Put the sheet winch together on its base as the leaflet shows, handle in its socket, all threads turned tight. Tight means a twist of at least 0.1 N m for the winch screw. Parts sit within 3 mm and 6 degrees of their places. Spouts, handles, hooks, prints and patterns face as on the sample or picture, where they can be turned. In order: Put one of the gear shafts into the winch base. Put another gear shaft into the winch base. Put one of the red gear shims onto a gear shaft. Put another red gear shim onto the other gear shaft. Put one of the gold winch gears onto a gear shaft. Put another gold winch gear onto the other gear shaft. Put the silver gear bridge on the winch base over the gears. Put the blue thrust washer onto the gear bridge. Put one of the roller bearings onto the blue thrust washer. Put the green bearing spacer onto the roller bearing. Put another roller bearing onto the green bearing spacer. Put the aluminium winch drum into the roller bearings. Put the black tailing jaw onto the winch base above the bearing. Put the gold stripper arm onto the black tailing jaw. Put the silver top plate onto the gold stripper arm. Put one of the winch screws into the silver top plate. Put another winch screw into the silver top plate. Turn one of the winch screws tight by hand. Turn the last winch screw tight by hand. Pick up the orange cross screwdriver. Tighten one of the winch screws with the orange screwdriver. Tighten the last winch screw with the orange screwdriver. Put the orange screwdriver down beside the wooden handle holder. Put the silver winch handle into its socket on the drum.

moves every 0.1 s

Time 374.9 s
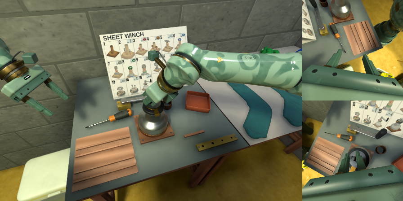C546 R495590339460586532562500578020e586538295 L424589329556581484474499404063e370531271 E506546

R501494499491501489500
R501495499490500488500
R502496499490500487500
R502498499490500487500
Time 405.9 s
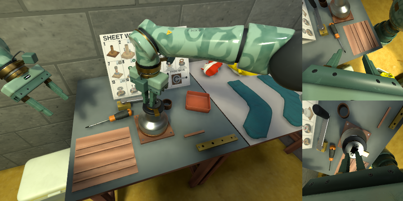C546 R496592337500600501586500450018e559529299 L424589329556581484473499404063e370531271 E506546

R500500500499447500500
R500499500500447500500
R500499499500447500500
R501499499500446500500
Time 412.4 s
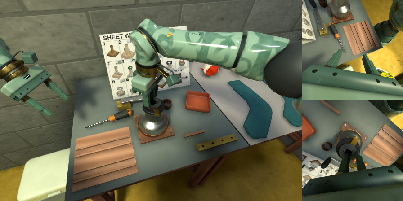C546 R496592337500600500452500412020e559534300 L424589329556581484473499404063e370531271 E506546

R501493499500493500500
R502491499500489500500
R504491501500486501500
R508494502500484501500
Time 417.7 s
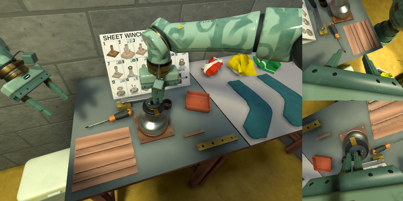C546 R504592339500600501401500488010e562522298 L424589329556581484473499404063e370531271 E506546

R500500499500541500500
R500499499500549500500
R500499499500552500500
R500499499500553500500
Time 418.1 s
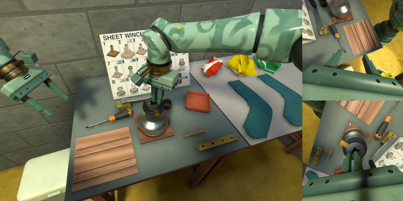C546 R503592339500600501413499549010e562523298 L424589329556581483473499404063e370531271 E506546

R500499499500553500500
R500499499500553500500
R501499499500554500500
R501499498500554500500
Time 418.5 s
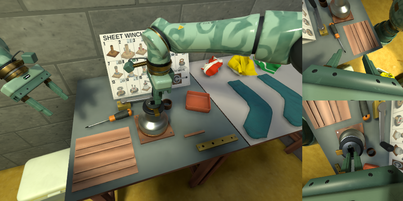C546 R503592339500600501485499599010e563523298 L424589329556581484473499404063e370531270 E506546

R501499498500553500500
R501499498500553500500e502505501
R501499498500553500500
R501499498499553500500
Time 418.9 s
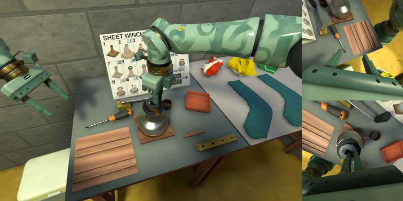C546 R503592339500600501560499580010e563525298 L424589329556581484473499404063e370531270 E506546

R501499497499554500500
R500499497500554500500
R500499497499553500500
R500499497499553500500
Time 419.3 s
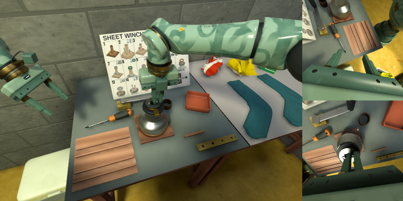C546 R503592339500600501599500513010e564527299 L424589329556581483473499404063e370531270 E506546

R500499497499553500500
R500499497499553500500
R500499497500553500500
R499499497500553500500
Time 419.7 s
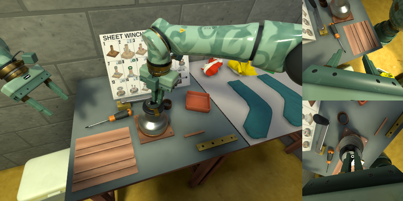C546 R504592339500600502578501438010e564528299 L424589329556581483473499404063e370531271 E506546

R499499497499553500500
R499499497499553501500e502509501
R499499497500553501500
R499499497500553500500
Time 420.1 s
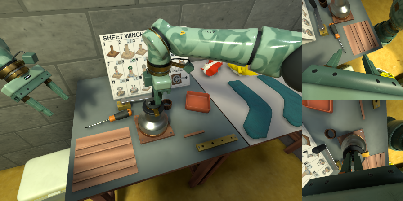C546 R504592339500600501510501401010e565531299 L424589329556581484473499404063e370531271 E506546

R499499498499553500500
R498499498499552501500
R498499498500546501500
R499499498500536501500
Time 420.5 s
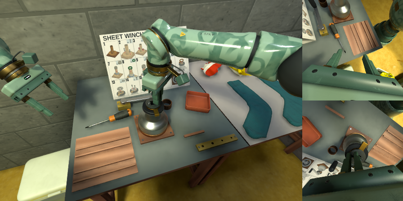C546 R504592339500600501442501419010e565534300 L424589329556581484473499404063e370531271 E506546

R499499498500521501500
hold
hold
hold
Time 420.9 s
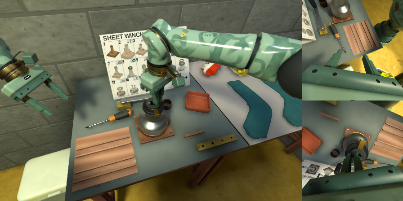C546 R504592339500600501432501427010e565535300 L424589329556581484473499404063e370531271 E506546

R499499499500499500510
R499499499500499500508
hold
hold
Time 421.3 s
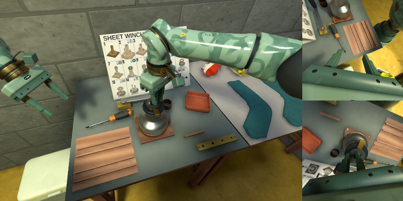C546 R504592339500600501433501426018e565535300 L424589329556581484473499404063e370531271 E506546

R500499499500492500500
R500499499500479500500
R500499499500465500500
R500500500500454500500
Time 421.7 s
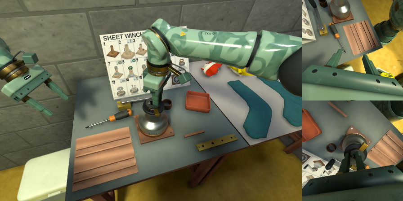C546 R503592339500600501465501406018e565533300 L424589329556581484473499404063e370531271 E506546

R500500500500449500500
R501499499500447500500
R500499499500447500500
R500499499500447500500
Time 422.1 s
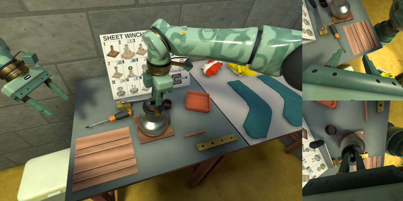C546 R503592339500600501542501409018e565531299 L424589329556581484473499404063e370531271 E506546

R500499500500447500500
R500499500500447500500
R500500499500447500500
R500499499500447500500
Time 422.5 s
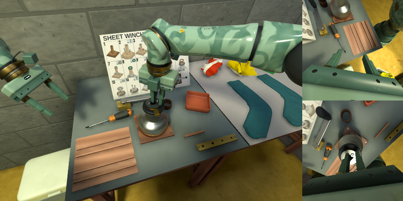C546 R503592339500600500595500467018e564528299 L424589329556581484473499404063e370531271 E506546

R500499499500447500500
R500499500500447500500
R500500500500447500500
R501500500500447501500
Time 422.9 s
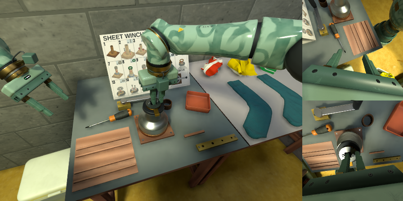C546 R503592339500600500589500545018e563526299 L424589329556581484473499404063e370531271 E506546

R501499499500447501500
R501499500501447500500
R500499500501447500500
R499499499500447500500
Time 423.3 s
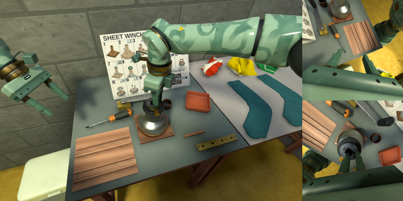C546 R504592339500600501540499592018e563525299 L424589329556581484473499404063e370531271 E506546

R500499499500447500500
R500500500500447500500
R500500500500447500500
R500499499500447500500
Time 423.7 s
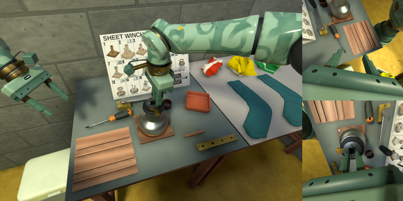C546 R503592339500600501462499592018e563524298 L424589329556581484473499404063e370531271 E506546

R501499499500447500500
R501500499500447500500
R500500499500447500500
R500499500500447500500
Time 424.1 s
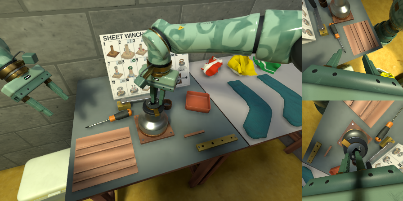C546 R503592339500600501404499528018e563523298 L424589329556581484473499404063e370531271 E506546

R500499500500451500500
R500499499500458500500
R500499499500471500500
R500499499500487500500
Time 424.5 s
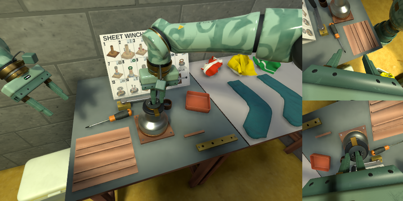C546 R504592339499600501403500475018e562522298 L424589329556581484473499404063e370531271 E506546

hold
hold
R500500500500501500482
hold
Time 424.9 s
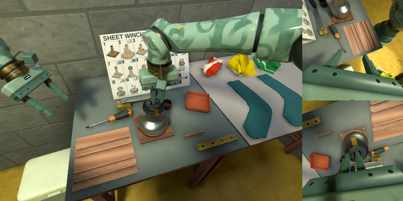C546 R504592339500600501403500475010e562522298 L424589329556581484473499404063e370531271 E506546

hold
hold
R500499499500507500500
R500499499500521500500
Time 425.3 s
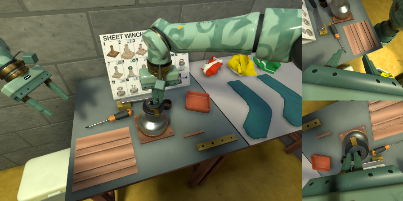C546 R504592339500600501402500479010e562522298 L424589329556581484473499404063e370531271 E506546

R500499499500536500500
R500499499500546500500
R500499499500551500500
R500499499500553500500
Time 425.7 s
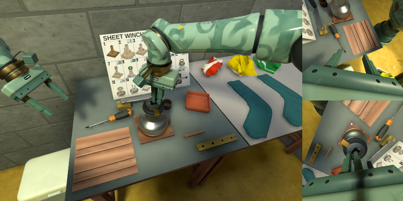C546 R503592339500600501414499550010e562523298 L424589329556581484473499404063e370531271 E506546

R500499499500553500500
R500499499500553500500
R501499499500553500500
R501499499500553500500
